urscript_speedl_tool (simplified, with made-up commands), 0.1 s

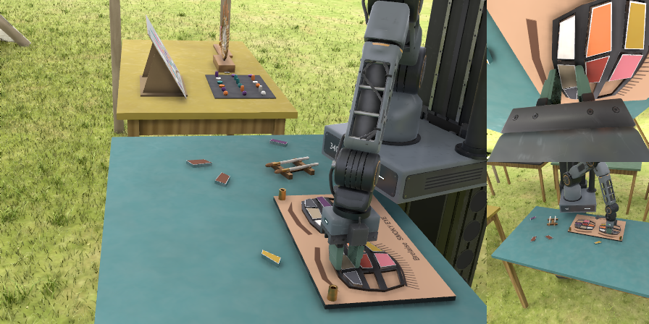R 228 607 953, 0 100 -1, 97 0 24, 27. Base. Camera 1441, 2 40 92, 100 -5 0

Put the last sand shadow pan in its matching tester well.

speedl(in_tool([0.000, 0.000, 0.004, 0.00, 0.00, 0.00]), a=5)
rq_move(254)
set_base([0.000, 0.000, 0.00])
